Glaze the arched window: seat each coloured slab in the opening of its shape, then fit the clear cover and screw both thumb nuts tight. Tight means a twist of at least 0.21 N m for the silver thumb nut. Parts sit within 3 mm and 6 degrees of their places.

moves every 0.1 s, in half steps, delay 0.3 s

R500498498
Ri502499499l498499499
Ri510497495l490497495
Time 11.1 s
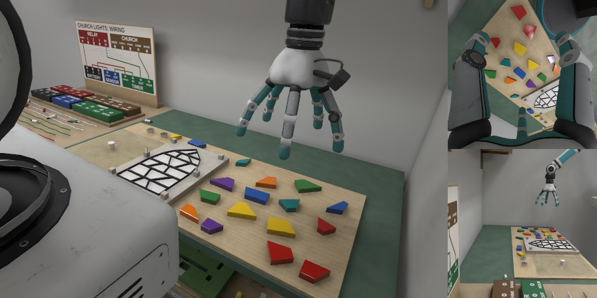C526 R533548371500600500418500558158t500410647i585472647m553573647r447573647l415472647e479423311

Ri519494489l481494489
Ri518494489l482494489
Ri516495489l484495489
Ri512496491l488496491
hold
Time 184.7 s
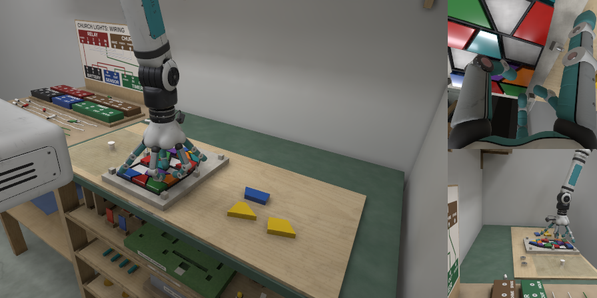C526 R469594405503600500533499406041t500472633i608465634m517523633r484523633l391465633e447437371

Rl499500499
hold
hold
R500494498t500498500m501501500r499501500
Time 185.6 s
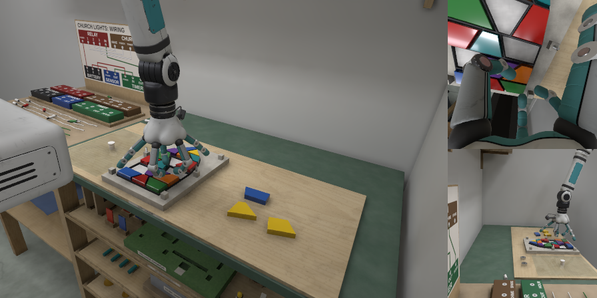C526 R469591405503600501532500405044t500470632i613464629m518524632r483524633l387464629e446436369

R621498482500548502500
R623500482500550502500
R625500482500550502500
R623504482500550500500
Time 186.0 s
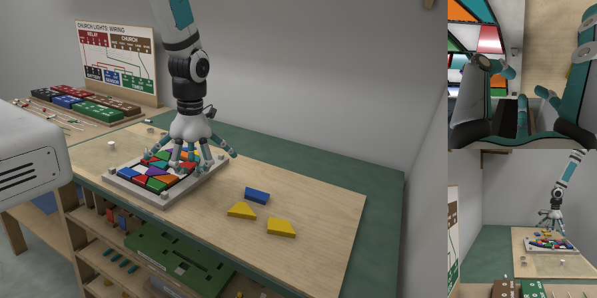C526 R488588403502600500507500400045t500469632i613464629m518524632r482524633l387464629e453436364

R613520482500546500500
R597538485500540500500
R564546489500526500500
R530544494500512498500
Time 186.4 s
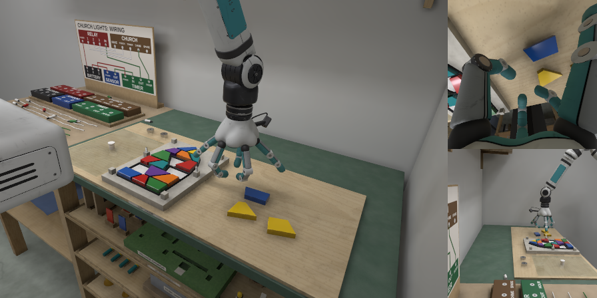C526 R515589399500600500470500405045t500469632i613464629m518524632r482524633l387464629e467443361

R508526498
R498510498
hold
hold
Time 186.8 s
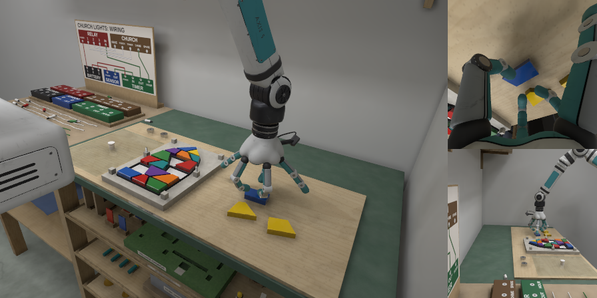C526 R526599398499600500454499411045t500469632i613464629m518524632r482524633l387464629e477453362

R500498500
hold
hold
hold
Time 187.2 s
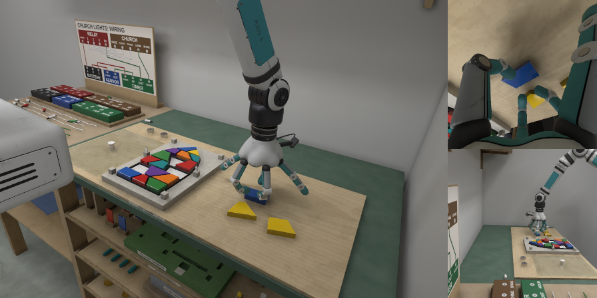C526 R526599398500600500455500411045t500469632i613464629m518524632r482524633l387464629e478454363

hold
hold
R498498498
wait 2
R498490498
R498480498500498500500
R498456500500488500500
R500440500500472500500
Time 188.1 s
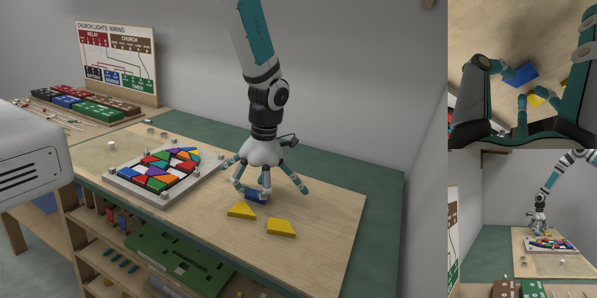C526 R526599398500600500455500411045t500469632i613464629m518524632r482524633l387464629e478454363

R500452498500450500500
R500476498500432500500
R500492500500422502500
R500496502500418502500
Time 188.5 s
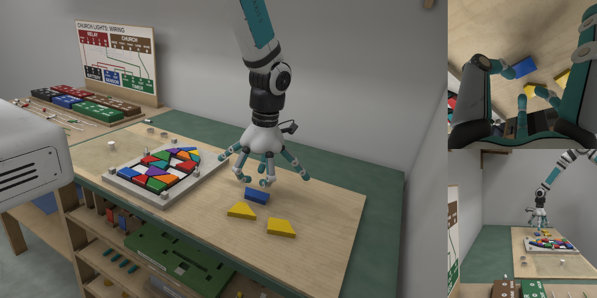C526 R526590398500600500468500405045t500469632i613464629m518524632r482524633l387464629e474449361

R500498500500418500500
R500498498500418500500
R500498498500418500500
R500498500502418500500
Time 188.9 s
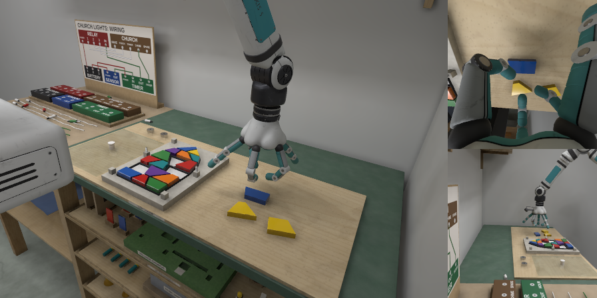C526 R526588398499600500526500403045t500469632i613464629m518524632r482524633l387464629e474447360

R500498500502418500500
R500498500500418500500
R500498500500418500500
R500500500500418500500
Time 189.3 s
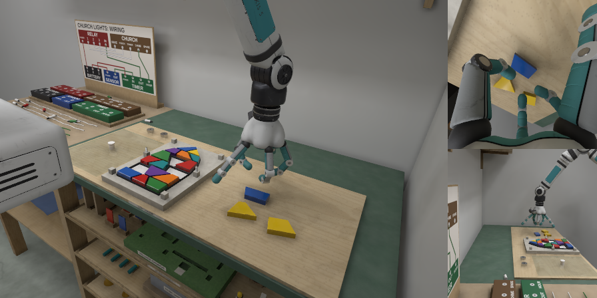C526 R526588399500600500577500436045t500469632i613464629m518524632r482524633l387464629e473447360

R500498500500418500500
R500498500500418500500
R500498500500418500500
R498500498500418500500
